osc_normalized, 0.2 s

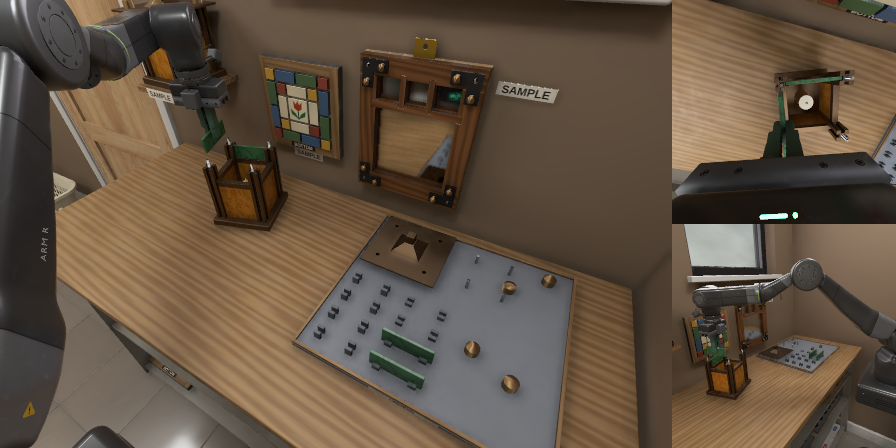R 686 390 230, 5 1 -100, 31 -95 1, 5. Base. Camera 187 -252 596, 64 40 -66, 51 -86 -3

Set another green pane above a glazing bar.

[0.002, -0.001, -0.033, 0.000, 0.000, 0.000, 1.00, 0.000, 0.000, 0.000]
